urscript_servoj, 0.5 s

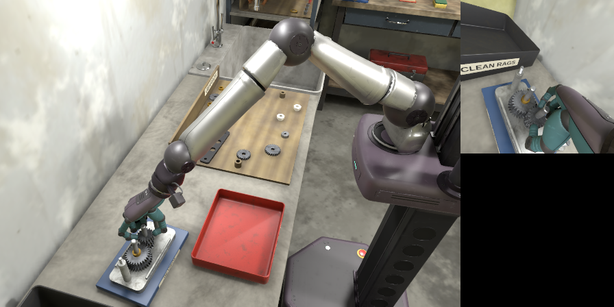R joints -12 62 23 70 -28 14 18, 654 343 931, -8 15 -99, 89 45 0, 21, tips 18 22 107, 17 71 109, 6 45 62, -10 43 56, -22 42 51. Torso joints 771. Base. Camera 357 810 1697, 13 -72 -68, -98 -20 1
servoj([-0.2122, 1.0905, 0.4098, 1.2303, -0.4912, 0.2448, 0.3185])
rq_move(199)
set_thumb([0.018, 0.022, 0.107])
set_index([0.017, 0.071, 0.109])
set_middle([0.006, 0.045, 0.062])
set_ring([-0.010, 0.043, 0.056])
set_little([-0.022, 0.042, 0.051])
set_torso([0.771])
set_base([0.000, 0.000, 0.0000])

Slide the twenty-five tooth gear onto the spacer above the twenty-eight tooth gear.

servoj([-0.1932, 1.0186, 0.4418, 1.2461, -0.4740, 0.3069, 0.3073])
rq_move(183)
set_thumb([0.016, 0.017, 0.106])
set_index([0.016, 0.076, 0.107])
set_middle([0.006, 0.043, 0.073])
set_ring([-0.010, 0.040, 0.061])
set_little([-0.021, 0.038, 0.056])
